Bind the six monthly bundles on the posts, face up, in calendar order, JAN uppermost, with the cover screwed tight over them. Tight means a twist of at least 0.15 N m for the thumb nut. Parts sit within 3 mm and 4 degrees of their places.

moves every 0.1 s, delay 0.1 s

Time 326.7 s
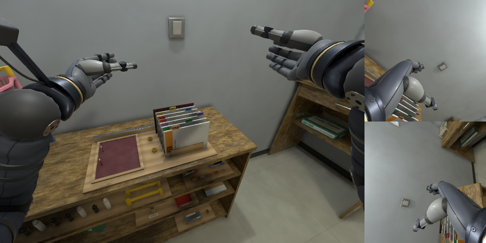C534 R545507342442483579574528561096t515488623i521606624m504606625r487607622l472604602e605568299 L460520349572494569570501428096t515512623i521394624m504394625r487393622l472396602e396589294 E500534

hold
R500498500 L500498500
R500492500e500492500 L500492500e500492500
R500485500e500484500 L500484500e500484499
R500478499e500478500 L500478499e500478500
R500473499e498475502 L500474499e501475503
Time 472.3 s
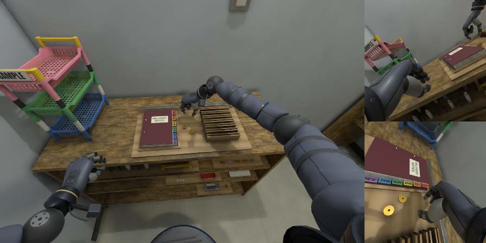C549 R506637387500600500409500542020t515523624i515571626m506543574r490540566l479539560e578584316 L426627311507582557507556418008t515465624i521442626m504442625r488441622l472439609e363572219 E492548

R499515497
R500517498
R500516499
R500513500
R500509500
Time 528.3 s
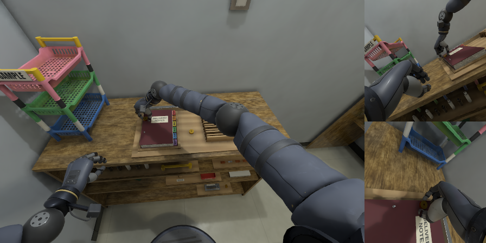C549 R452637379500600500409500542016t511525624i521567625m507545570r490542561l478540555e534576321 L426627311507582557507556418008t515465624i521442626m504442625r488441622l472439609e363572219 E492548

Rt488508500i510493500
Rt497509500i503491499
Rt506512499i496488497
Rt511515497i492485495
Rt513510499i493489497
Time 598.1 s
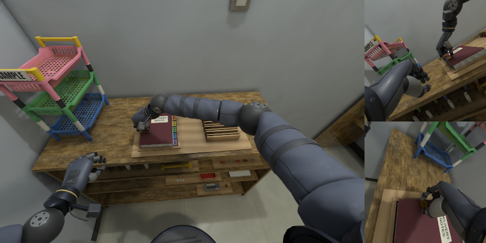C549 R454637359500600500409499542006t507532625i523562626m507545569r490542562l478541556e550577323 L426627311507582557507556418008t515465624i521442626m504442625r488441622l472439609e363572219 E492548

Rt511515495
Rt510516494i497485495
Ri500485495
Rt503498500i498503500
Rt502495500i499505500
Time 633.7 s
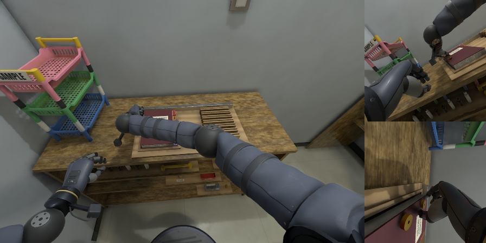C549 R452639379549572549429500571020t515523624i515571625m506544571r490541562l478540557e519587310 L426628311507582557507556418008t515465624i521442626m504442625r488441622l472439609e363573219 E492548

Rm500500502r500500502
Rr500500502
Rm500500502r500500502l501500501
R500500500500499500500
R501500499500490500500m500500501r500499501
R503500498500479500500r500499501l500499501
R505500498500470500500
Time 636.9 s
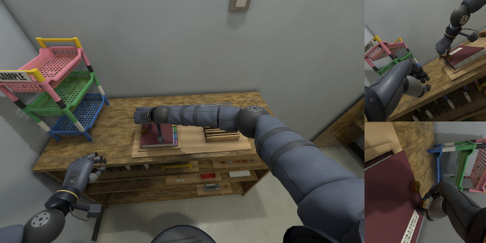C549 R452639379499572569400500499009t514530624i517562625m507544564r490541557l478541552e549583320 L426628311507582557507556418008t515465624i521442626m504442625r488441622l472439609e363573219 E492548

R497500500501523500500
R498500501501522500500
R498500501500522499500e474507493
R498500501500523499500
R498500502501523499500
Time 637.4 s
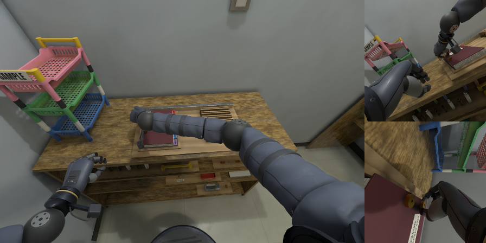C549 R451638379527572564408500539010t514529624i518562625m507545563r490542556l478542551e537589316 L426627311507582557507556418008t515465624i521442626m504442625r488441622l472439609e363573219 E492548

R499501503501523499500t507531487i503474489r499501499
R499501502500522499500
R499500502500520500500t504521493i503482494r500501500
R500499501500512500500t501505499i502495499r501500500
Rt500499500i502500500r501499500
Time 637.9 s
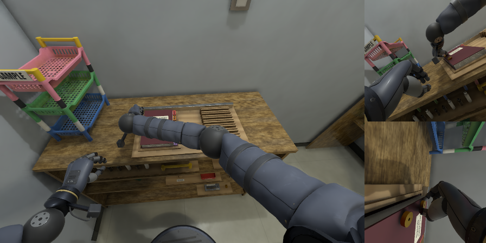C549 R452638379547572551427500568010t514530624i517563625m507545563r490543556l478542551e522589311 L426627311507582557507556418008t515465624i521442626m504442625r488441622l472439609e363573219 E492548

R501500500t500497500i501502500r500499500
Rt500496500i501503500
Rt500496500i501503500
hold
Ri500502500
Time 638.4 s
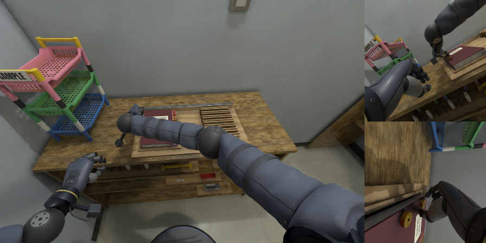C549 R452638379547572551427500568017t514524624i518567625m507545563r490542556l478542551e521589310 L426627311507582557507556418008t515465624i521442626m504442625r488441622l472439609e363573219 E492548

Ri500502500
hold
Ri500502500
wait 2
R501501500500489500500i501502501
R502501499500477500500e538502514
R505501499500468500500t501498500i500500501m500499502r500499502l500499501
R506500499500463500500i499498500m500499504r500498502l501498502
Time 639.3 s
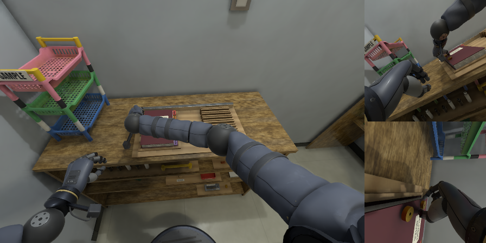C549 R452639379527572564408500539019t514523624i518569626m507544564r490541557l478541552e534589315 L426627311507582557507556418008t515465624i521442626m504442625r488441622l472439609e363573219 E492548

R506500499500461500500r500499502e549487515
R505500499500462500500r500500502e539475516
R504500500499467500500i499499500l500500501
R502501500499472501500t501501500i498500500m500499506r500500506l500499506
R502500502500482501500t501505500i498497500m499499507r500500507e502463511
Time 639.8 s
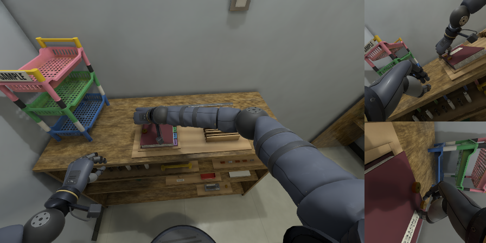C549 R452639378489572569401501483019t514522624i516567625m507544568r490541560l478540555e550577323 L426628311507582557507556418008t515465624i521442626m504442625r488441622l472439609e363573219 E492548

R503499503i499496500
Rt501505500
Rt500504500i500495500m500501501
Rt501504500i499500500
Rt501501500
Rt501508498i501490497m500500499r500500499
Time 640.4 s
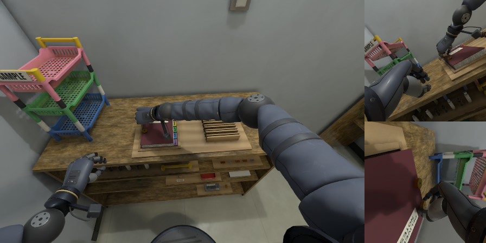C549 R452639379484572568403500477010t515529624i515564625m506544574r490541565l478539559e550571324 L426628311507582557507556418008t515465624i521442626m504442625r488441622l472439609e363573219 E492548

Rt502518495i504479493m500500497r500500497l501501498
Rt502515495i503482494
Rt501513496i502485495m500500497r500500497l501501497
Rm500500497r499500497
Rt502514496m500500497l500500498
Rt502515496i503484495m500500497r500500497l500500498
Rm500500497l500500498
Rt502517495i503483494m500500497r500501497l500501498
R499501499499506500500i502482494m500500497l500501498
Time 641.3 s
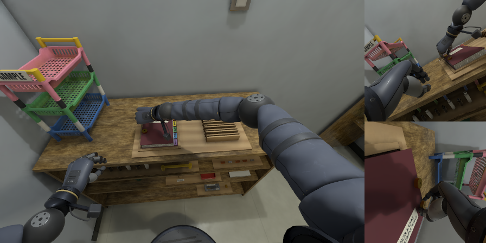C549 R452639379485572568402500478010t515529624i516563625m506544566r490541559l478541553e550571324 L426628311507582557507556418008t515465624i521442626m504442625r488441622l472439609e363573219 E492548

R498501499499515500500t502518495m500500497r500501498l500501498
R497500500500522500500t503520494i503480493r500501498l500501498
R497500501501525500500t505523492i504477491m500501498
R497499501501527500500t505526490i505475489r499501499
R497499501501527500500t505529489i505472488
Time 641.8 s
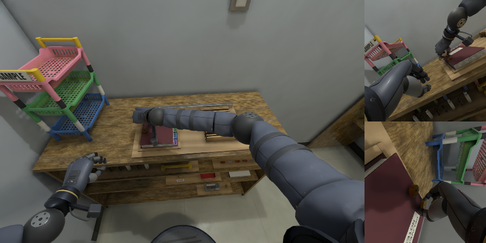C549 R452639379510572568401500515010t513529624i515562625m506545563r490542556l478542551e545587318 L426628311507582557507556418008t515465624i521442626m504442625r488441622l472439609e363573219 E492548

R498499500501527500500t505529488i505472487
R498499501501527500500t506530488
R499500502500522499500
R501501502500511499500
hold
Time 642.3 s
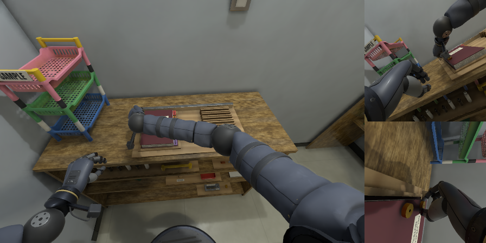C549 R452638379535572560414499551010t513528624i518562625m506545563r490542556l478542551e532591314 L426628311507582557507556418008t515465624i521442626m504442625r488441622l472439609e363573220 E492548

hold
hold
Rt507530487
hold
R500500500500500500500
Rt507530488
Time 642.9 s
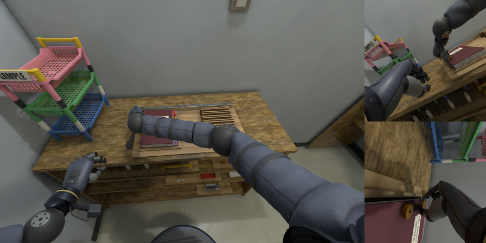C549 R451638379534572560414498551008t516530623i518562625m506545563r490542556l478542551e531591314 L426628311507582557507556418008t515465624i521442626m504442625r488441622l472439609e363573219 E492548

R500500501
hold
Rt502519494i501481493
Rt500504499i500495499
Rt499499500i500501500
Rt500498500i501502500
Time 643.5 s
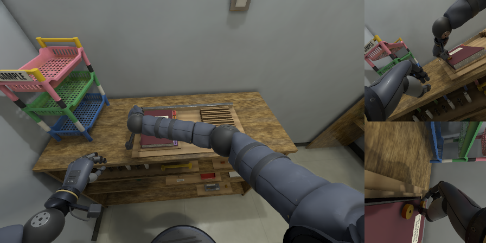C549 R451638379535572560414499551010t517529624i518563625m506545563r490542556l478542551e531591313 L426628311507582557507556418008t515465624i521442626m504442625r488441622l472439609e363573219 E492548

Rt500497500i501503500
Rt500496500i500504500m500500501r500500501l500500501
Rt499496500i498505500m500499505r500499502l501498503
Rt498496501i497504500m500499506r500498506l500499503
Rt498498501m500500506r500499504l501498505
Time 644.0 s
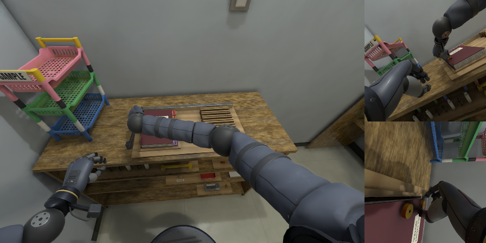C549 R451638379534572560414499551017t517524624i517568625m506544566r490542558l478541553e531591313 L426628311507582557507556418008t515465624i521442626m504442625r488441622l472439609e363573219 E492548

Rm500500506
R500500500500497499500t500501500m500500505r500500502l500500503
R503501500500486499500i499500500m500499504l500500502e520494509
R506501500500473499500m500500502r500500502
R508501500500464499500r500500502l501500501
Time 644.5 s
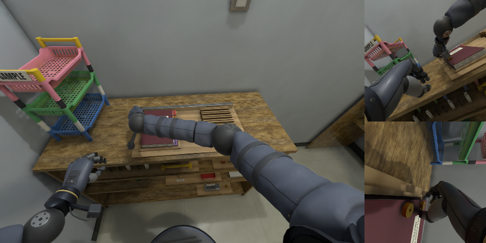C549 R452638379527572564408500538018t515523624i515570625m506543574r490541563l478540558e539589317 L426628311507582557507556418008t515465624i521442626m504442625r488441622l472439609e363573219 E492548

R507501499499462500500r500500502l501500501
R505500499499468501500r500500502e527471515
R503500500499474501500
R502500501500481500500
R502499502500491501500
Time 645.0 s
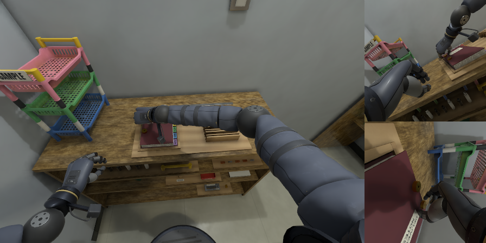C549 R452638379488572569402500482019t515524624i515570625m506544574r490541565l479540559e551574324 L426627311507582557507556418008t515465624i521442626m504442625r488441622l472439609e363573219 E492548

hold
R501500500
hold
hold
hold
Rt500505500i500495500
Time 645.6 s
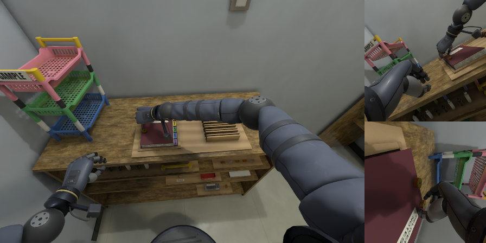C549 R453638379484572568402500478018t515524624i515570625m506544574r490541565l479540559e551573324 L426627311507582557507556418008t515465624i521442626m504442625r488441622l472439609e363572219 E492548

hold
Rt500505500i500494500
Rt500505500i500494500
Rt500504500i500499500
Rt501503499i501495499
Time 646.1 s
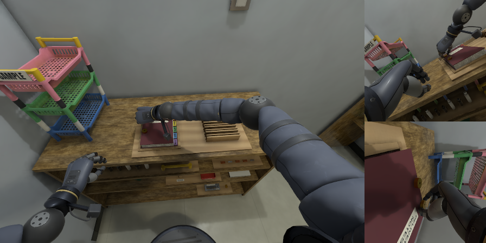C549 R453638379484572568402500478011t515529625i515565626m506544574r490541565l479540559e551573324 L426627311507582557507556418008t515465624i521442626m504442625r488441622l472439609e363572219 E492548

Rt502514495i503484494m500500498r500500499l500500499
Rt503525490i505473489m500500497r500500497l500500497
R499501499500503499500t503530488i505469486m500500497l501500497
R498501498500511499500t503529488m500500497r500500497
R498502497500519500500m500500497r500500497l501501498
R498501499500523500500t504530488i502472487m500500497l500500498
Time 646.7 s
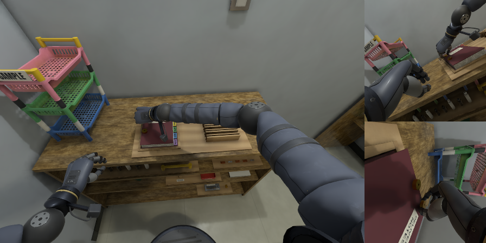C549 R452638379494572569400500492009t514530624i518562625m507544570r490541562l479540556e550581321 L426627311507582557507556418008t515465624i521442626m504442625r488441622l472439609e363573219 E492548

R498500500500524500500m500500497r500500497l500500498
R498499500501525500500t507530487m500500497r500501497l500500498
R499499501501522500500
R500499501501513500500t508531487m500500497r500501498l500501498
hold
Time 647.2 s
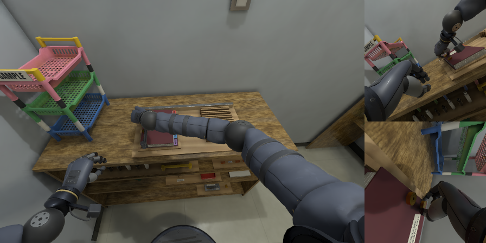C549 R452638379519572567404499528009t513530624i516562625m507544565r490541558l478540553e542590316 L426627311507582557507556418008t515465624i521442626m504442625r488441622l472439609e363573219 E492548

hold
R501499500500501499500t505521493i502481493r500501499
Rt501505499i500495499m500500501r500500501
Rt500499500i500501500r500500501l500500501
Rt500498500i501502500
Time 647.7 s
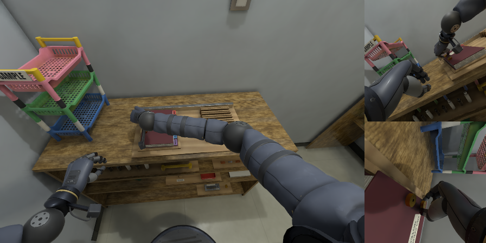C549 R452638379520572567404500529011t513528624i516564625m507544565r490542558l478541552e541590316 L426627311507582557507556418008t515465624i521442626m504442625r488441622l472439609e363572219 E492548

Rt500497500i501503500
Rt500494500i500504500m500500501l500499501
Rt501495500i499505500m500499505r500500502l500500502
Rt502497500m500500506l500500503
Rt502500500i499501500m500500506r500499506l500500503
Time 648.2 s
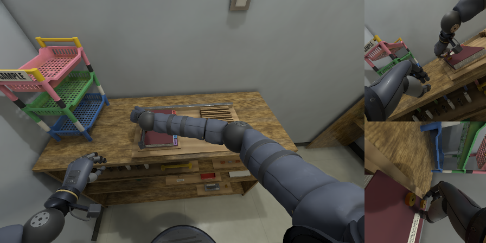C549 R452638379520572567404500529019t514523624i515570625m507543569r490542560l478541554e541590316 L426627311507582557507556418008t515465624i521442626m504442625r488441622l472439609e363572219 E492548

Rm500500505l500500503
Rm500500502r500499505
Rm499500502l501500502
Rl501499502
R501499500t500499500i500501500
R501495500
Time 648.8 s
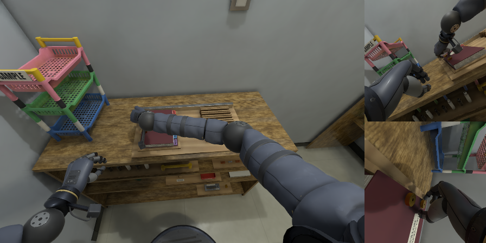C549 R452638379520572567404500529019t515523624i515570625m506543574r490540566l478540559e541590316 L426627311507582557507556418008t515465624i521442626m504442625r488441622l472439609e363573219 E492548

R501489500
R503483497499501502500
R507480493498502505500
R513479488497503509500
R518480484496503512500
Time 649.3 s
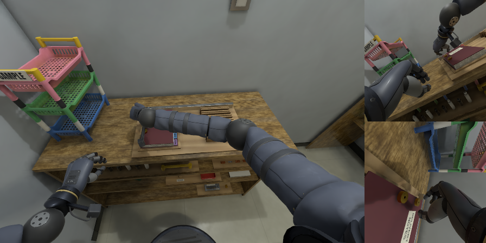C549 R454631377518574565405496531020t515522624i515571625m506543574r490540566l479540559e548589318 L426627311507582557507556418008t515465624i521442626m504442625r488441622l472439609e363572219 E492548

R523482480495505514500
R525484477494506516500
R526486476494506517500
R526487476494506517500e538513486
R526487476494506517500
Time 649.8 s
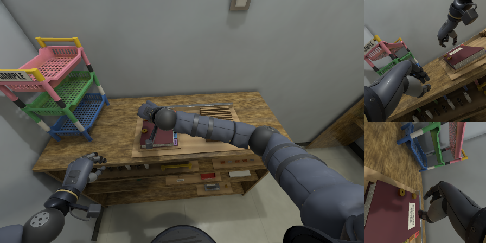C549 R466622365501583556413473541020t515522624i515571625m506543574r490540566l479540559e568596312 L426627311507582557507556418008t515465624i521442626m504442625r488441622l472439609e363572219 E492548

R526487477495506517500
R526488476494506517500
R525488476494505517500
R525488476494505517500
R525488477494506516500
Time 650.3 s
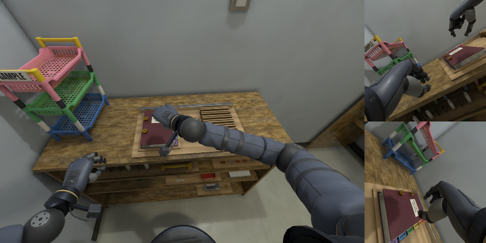C549 R479615352479585548430452554020t515522624i515571625m506543574r490540566l479540559e586604300 L426628311507582557507556418008t515465624i521442626m504442625r488441622l472439609e363573219 E492548

R522489480495505514500
R518491483496504512500e521504480
R512494488498503509500
R507497493498502505500
R503499497499501502500
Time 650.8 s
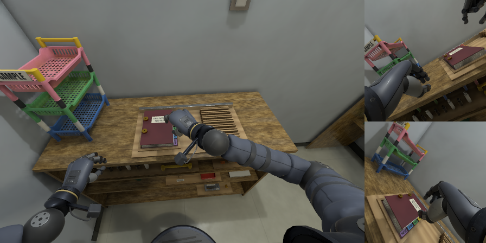C549 R488610342464582545447442562020t515522624i515571625m506543574r490540566l479540559e595606290 L426627311507582557507556418008t515465624i521442626m504442625r488441622l472439609e363573219 E492548

hold
hold
hold
hold
hold
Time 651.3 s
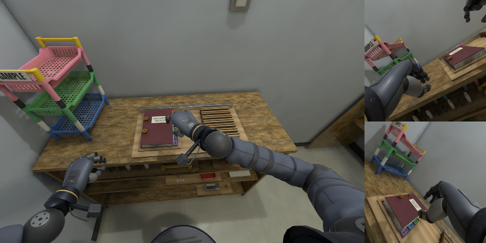C549 R488610342463582544448442563020t515522624i515571625m506543574r490540566l479540559e596607290 L426627311507582557507556418008t515465624i521442626m504442625r488441622l472439609e363573219 E492548

hold
hold
hold
hold
hold
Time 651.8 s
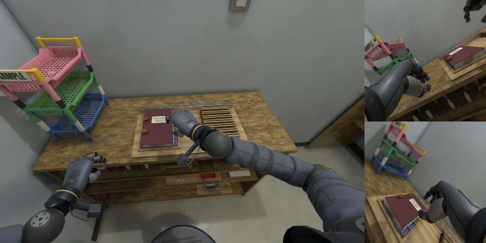C549 R488610342463582544448443563020t515522624i515571625m506543574r490540566l479540559e596607290 L426627311507582557507556418008t515465624i521442626m504442625r488441622l472439609e363573219 E492548

done
